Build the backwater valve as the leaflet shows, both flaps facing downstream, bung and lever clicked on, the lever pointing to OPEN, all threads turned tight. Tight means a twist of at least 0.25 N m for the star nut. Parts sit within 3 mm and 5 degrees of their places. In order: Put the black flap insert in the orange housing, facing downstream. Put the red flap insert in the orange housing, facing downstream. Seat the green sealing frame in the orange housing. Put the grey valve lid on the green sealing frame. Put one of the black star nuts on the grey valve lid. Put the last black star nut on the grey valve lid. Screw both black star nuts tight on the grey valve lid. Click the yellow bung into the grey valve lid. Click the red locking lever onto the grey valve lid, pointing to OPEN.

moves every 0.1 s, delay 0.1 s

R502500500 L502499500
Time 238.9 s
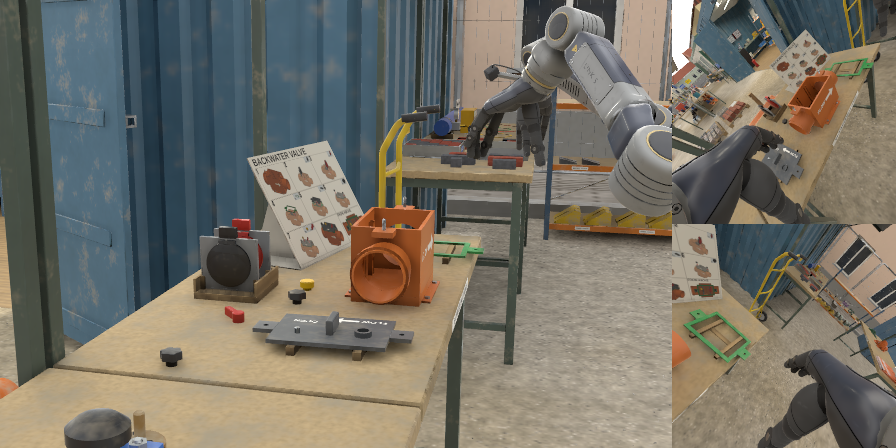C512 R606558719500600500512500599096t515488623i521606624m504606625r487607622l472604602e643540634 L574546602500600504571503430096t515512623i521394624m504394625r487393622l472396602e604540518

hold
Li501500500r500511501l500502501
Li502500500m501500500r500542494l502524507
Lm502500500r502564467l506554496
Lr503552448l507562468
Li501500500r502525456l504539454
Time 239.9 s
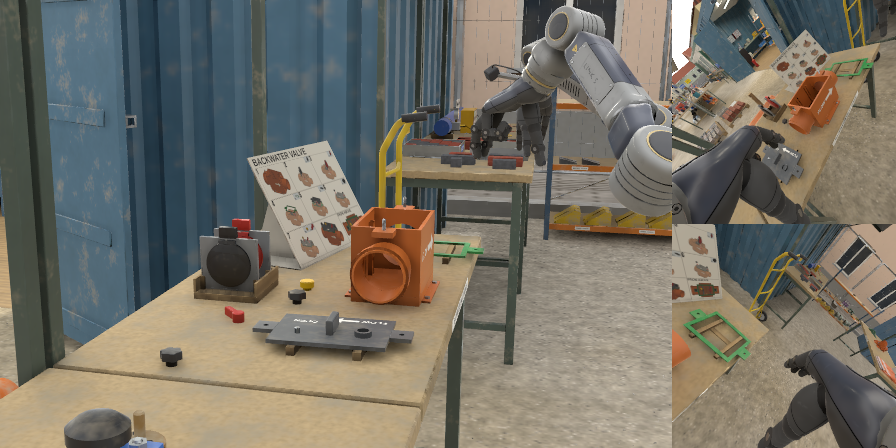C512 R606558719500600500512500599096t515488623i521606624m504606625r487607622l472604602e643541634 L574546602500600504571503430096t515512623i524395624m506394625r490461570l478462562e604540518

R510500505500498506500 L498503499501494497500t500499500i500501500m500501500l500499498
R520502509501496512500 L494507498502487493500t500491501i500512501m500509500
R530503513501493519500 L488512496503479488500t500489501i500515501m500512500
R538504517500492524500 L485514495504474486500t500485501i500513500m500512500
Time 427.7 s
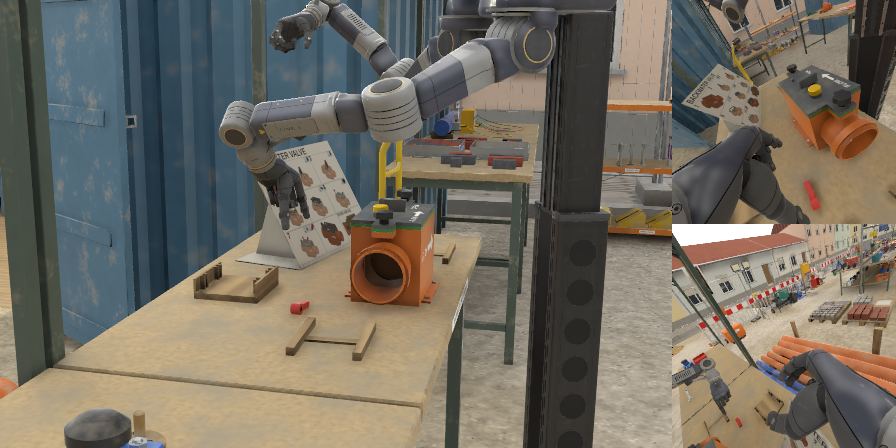C512 R473501789515557419402500481044t515517624i523576626m506576625r490540566l479539560e545524813 L480586660524597492469500405070t515513623i516398625m506457575r490460566l479461560e525528609

R501512498e499512500 L502512499e498509500
R501518498e499518500 L501518499e499518502
R501522499e500522499 L501523499e499522503
R502524499e500523499 L501525499e499522503
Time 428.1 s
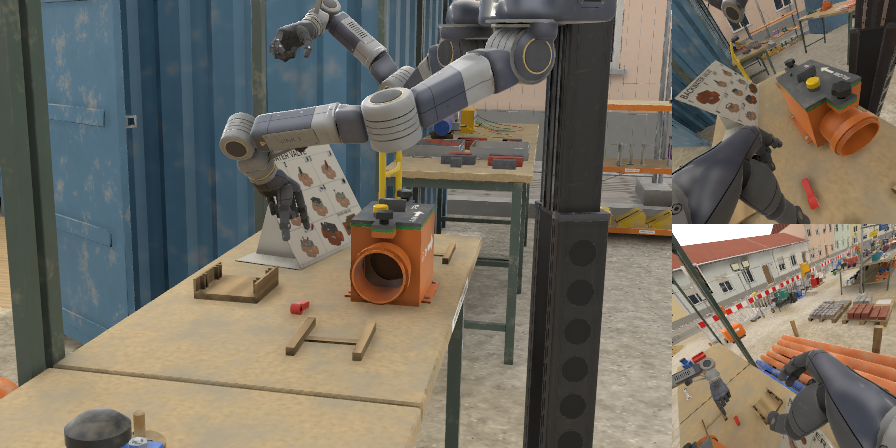C512 R473508789515557419402500481044t515517624i523576626m506576625r490540566l479539560e545529813 L480593660525597492469500405070t515513623i516398625m506456574r490460566l479461560e525532609

R502521499e499521499 L501521499e499521502
R502520499e499520499 L501520499e499521502
R501519498e499520500 L502520499e499520502
R501519498e499519500 L502519499e499519501
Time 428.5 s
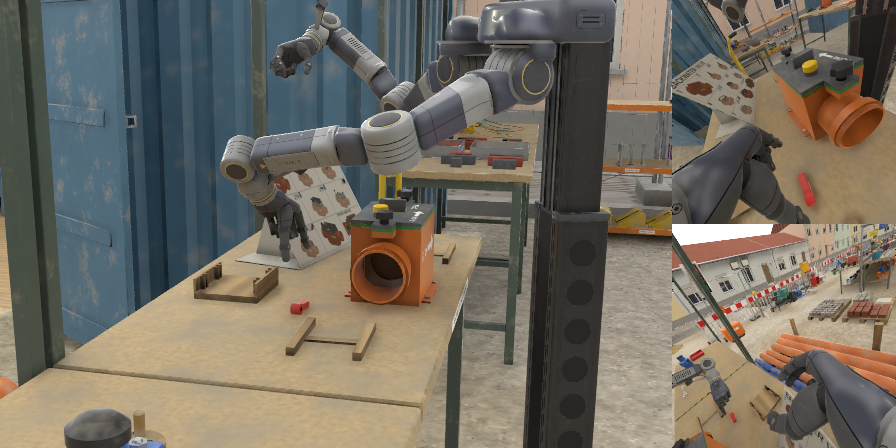C512 R474518789515557419402500481044t515517624i523576626m506576625r490540566l479539560e545539812 L480604660525597492469500405070t515513623i516398625m506456574r490460566l479461560e525542609

R502518499e499519500 L501518499e499519501
R502518499e499520500 L501519499e499520502
R501519499e499520500 L501520499e499520502
R501520499e499520500 L501520499e499520502
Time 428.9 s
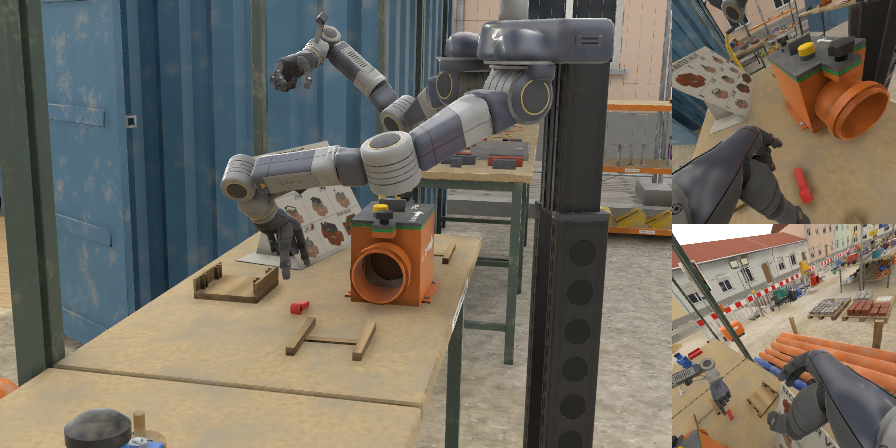C512 R474527789515557419402500481044t515517624i523576626m506576625r490540566l479539560e545548813 L480612660525597492469500405070t515513623i516398625m506456574r490460566l479461560e525551609

R502518499e499519500 L501518500e499520501
R502513499e498516501 L502514500e499518500
R501507499e498509500 L502507499e499511500
hold
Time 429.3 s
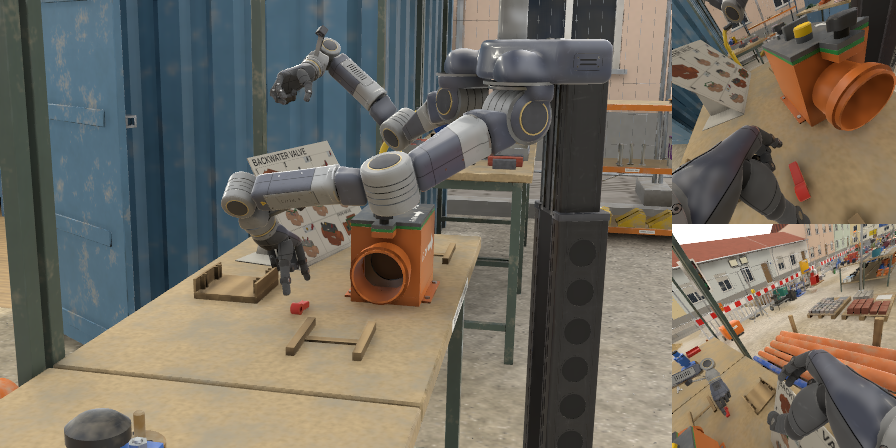C512 R473535789515557419402500482044t515517624i523576626m506576625r490540566l479539560e545557813 L480620660525597492469500405070t515513623i516398625m506456574r490460566l479461560e525560609

R502499498 L501500499
hold
hold
hold
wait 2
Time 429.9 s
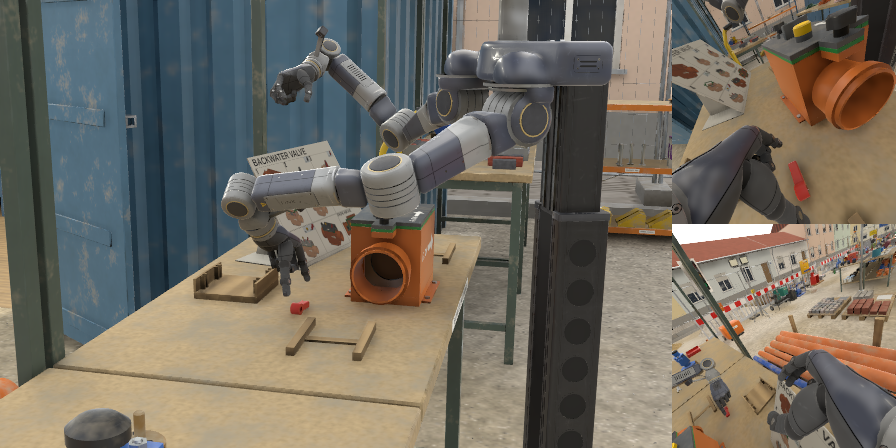C512 R473535789515557419402500481044t515517624i523576626m506576625r490540566l479539560e545557813 L480620660524597492469500405070t515513623i516398625m506456574r490460566l479461560e525561609

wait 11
L501501499t500489502i499505501
L502503499
L502507499t500491501i499503500
L502510499t500495500
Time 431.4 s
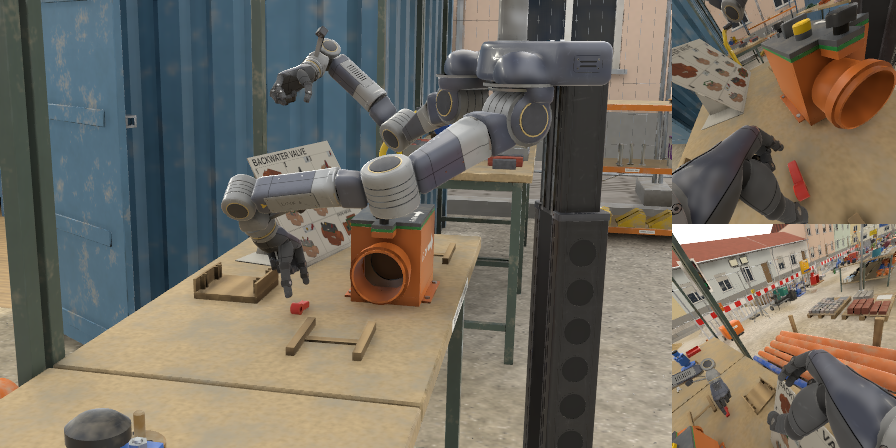C512 R473535789515557419402500481044t515517624i523576626m506576625r490540566l479539560e545557813 L481621660524597492469500405057t515503625i515406627m506456574r490460566l479461560e525561609

L503511499t500496500i500496498
L503513498t500499500i500494498
L503514498t500495500i500497499m500500499l500500499
L503514499t500497500i500494498m500501500l501500500
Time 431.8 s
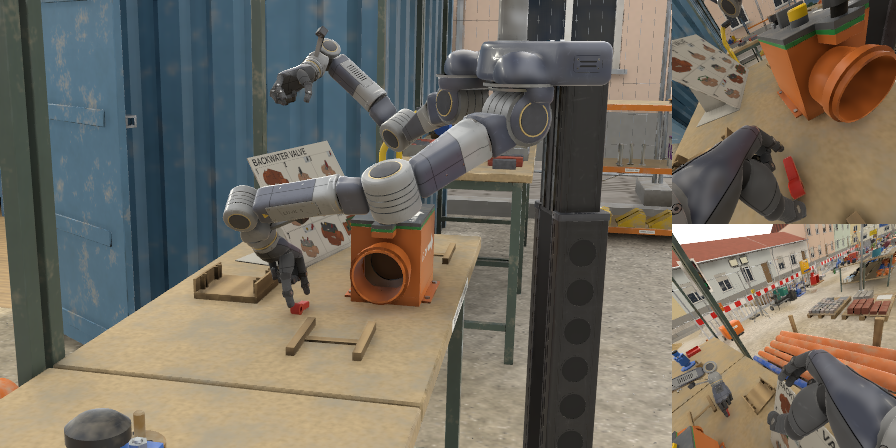C512 R473535789515557419402500481044t515517624i523576626m506576625r490540566l479539560e545557813 L481627660525597492469500405053t515500624i515406627m506456574r490460566l479461560e525563610

L503511499t500495500i500496498m500500501
L502507499t500495500i500496498m500500501
hold
Lt500496500i500496498
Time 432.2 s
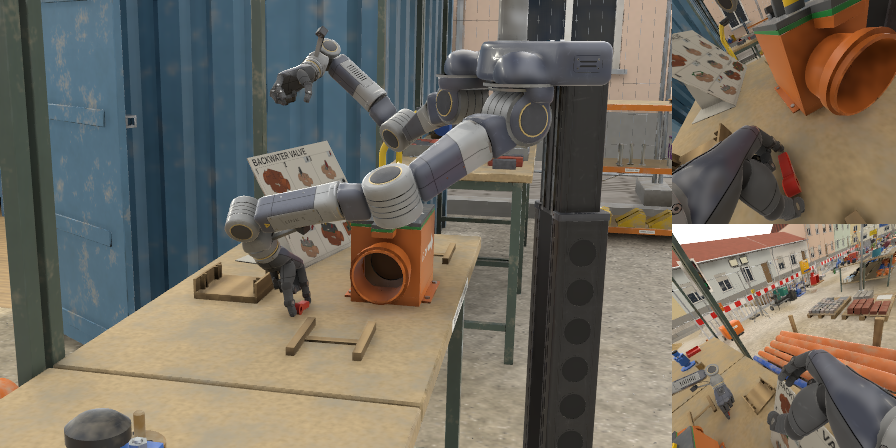C512 R473535789515557419402500481044t515517624i523576626m506576625r490540566l479539560e545557813 L482631660525597492469500405047t515494624i515407627m506457575r490460566l479461559e526566611

Lt500496500i500496498
L502500499t500496500i500491498
Lt500496500
Lt500496500
hold
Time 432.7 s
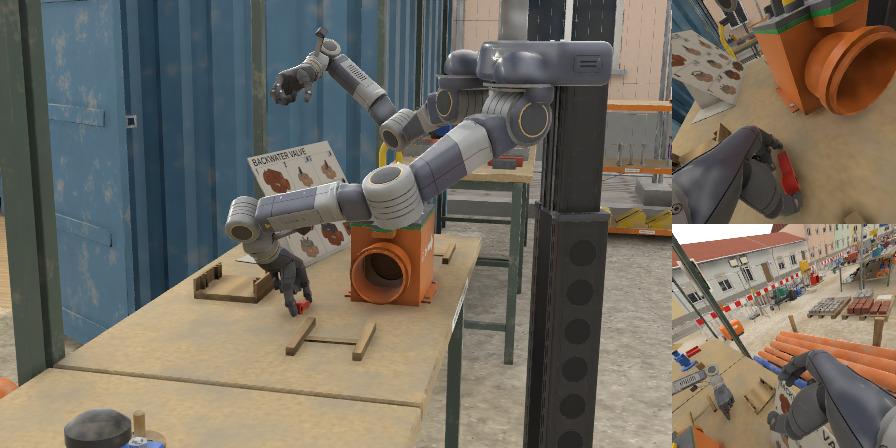C512 R473535789515557419402500481044t515517624i523576626m506576625r490540566l479539560e545557813 L482631660524597492469500405045t515488624i515400625m506457575r490460566l479461559e526566611

L501499499t500497500
L501498499
L501495499t500498500
L501490499t500498500
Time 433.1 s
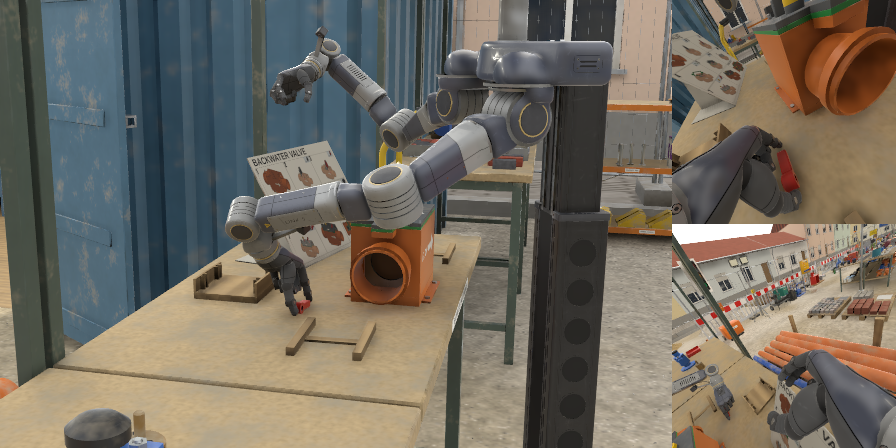C512 R473535789515557419402500481044t515517624i523576626m506576625r490540566l479539560e545557813 L482631660525597492469500405043t515486624i515399625m506457575r490460566l479461559e526566611

L501486499t500503500
L501482499t500498499i500505501m500500499r500500499e498490494
L501479499t500499500i500502500r499500500
L501483500i500502500
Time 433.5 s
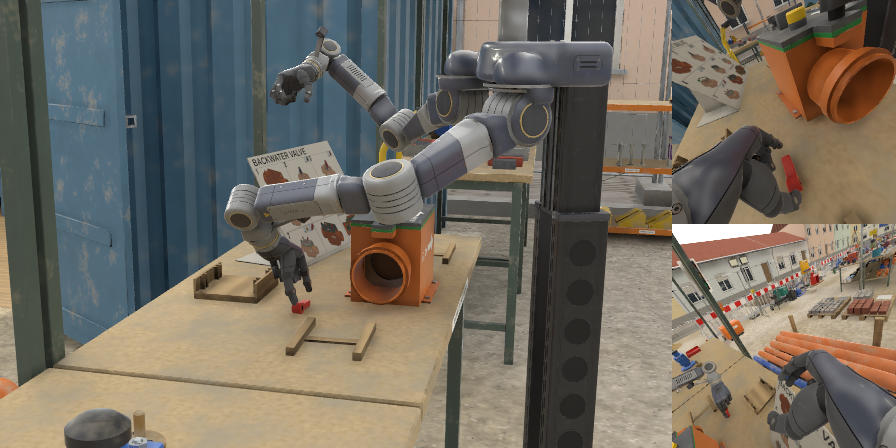C512 R473535789515557419402500481044t515517624i523576626m506576625r490540566l479539560e545558813 L482624660524597492469500405040t515485624i515403626m506457574r490460566l479461559e526563609

L502489500t500498501
L502495499t500498500
L501498499
Li500496498
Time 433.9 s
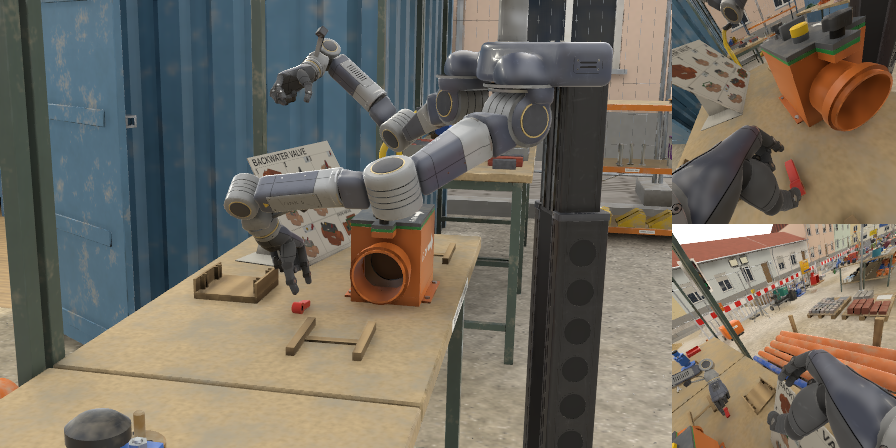C512 R473535789515557419402500481044t515517624i523576626m506576625r490540566l479539560e545558813 L482620660524597492469500405036t515482624i515407627m506457574r490460566l479461560e526561607

Lt500498500i500492498
hold
hold
Lt500498500i500496499
hold
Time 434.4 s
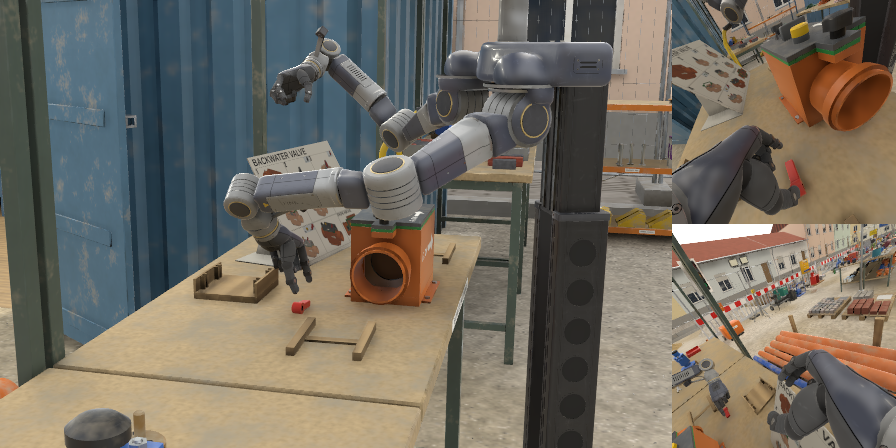C512 R473535789515557419402500481044t515517624i523576626m506576625r490540566l479539560e545558813 L482620660524597492469500405037t515481624i515400626m506457574r490460566l479461560e526561607

hold
Lt500499500
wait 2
Lt500501500i500503501
Lt500495499i500510503m500500498r500499498l500500498
Lt500499500i500504500m500500501r501500500l500499500
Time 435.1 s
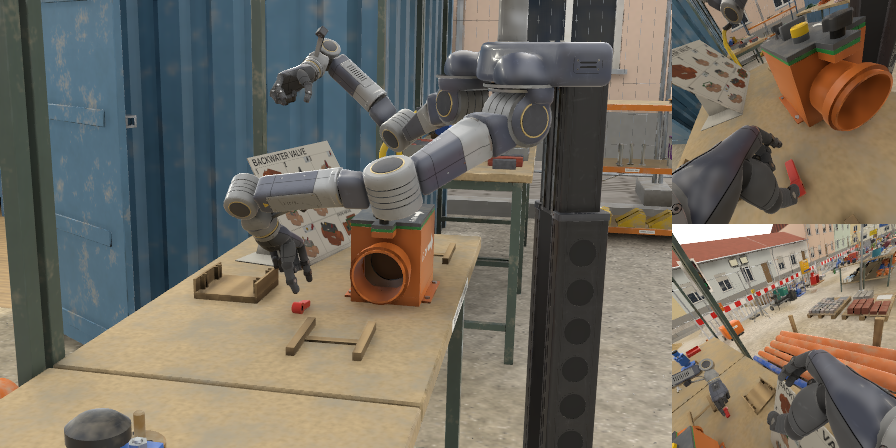C512 R473535789515557419402500481044t515517624i523576626m506576625r490540566l479539560e545558813 L482620660524597492469500405036t515479624i515400625m506457574r490460566l479461560e526561607

Lm500500501l500500501
Lt500501500i500499498r500500501l500500501
Li500503499
Lt500499500i500505500
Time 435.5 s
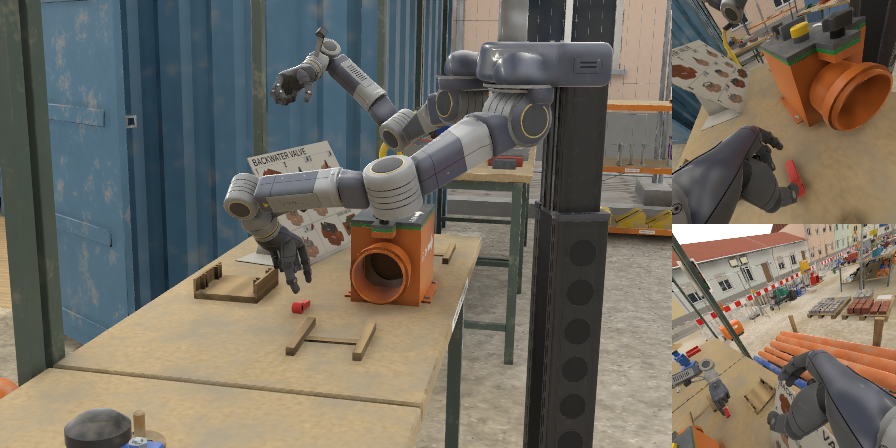C512 R473535789515557419402500481044t515517624i523576626m506576625r490540566l479539560e545558813 L482620660524597492469500405032t515477624i515404625m506457574r490460566l479461560e526561607

Li500507500
Li500507500
Lt500499500i500506500
Lt500499500i500506500
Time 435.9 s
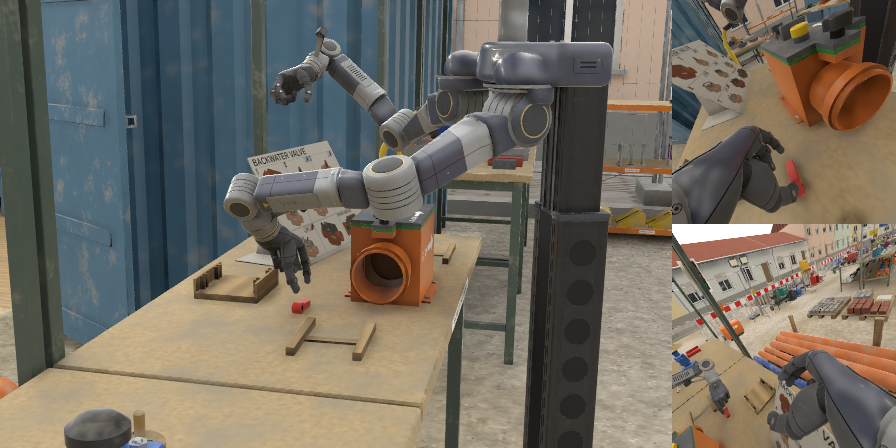C512 R473535789515557419402500481044t515517624i523576626m506576625r490540566l479539560e545558813 L482620660524597492469500405027t515477624i515413625m506457574r490460566l478461560e526561607

Lt500498500i500506500
Li500506500
Lt500498500i500506500
Lt500497500i500505500
